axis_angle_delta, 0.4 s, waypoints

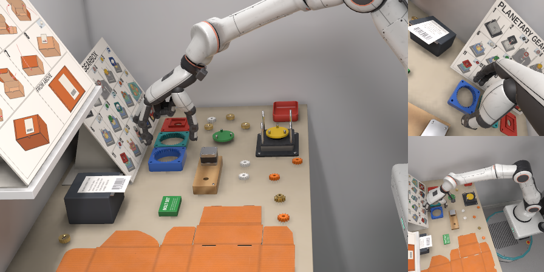R 754 -164 882, -2 0 -100, 100 0 -2, 100, tips 21 6 177, 33 127 178, 9 127 178, -14 57 93, -30 56 85. Base. Camera 423 1433 1677, 13 -89 -44, -99 -11 -9

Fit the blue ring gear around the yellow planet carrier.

position: 1.6 0.5 -0.9; rotation: 0.02 -0.92 -0.40 1.3; gripper: 9.9; thumb: 0.0 0.0 0.0; index: 0.0 0.0 0.0; middle: 0.0 0.0 0.0; ring: 0.0 0.0 -0.1; little: 0.0 0.0 0.0
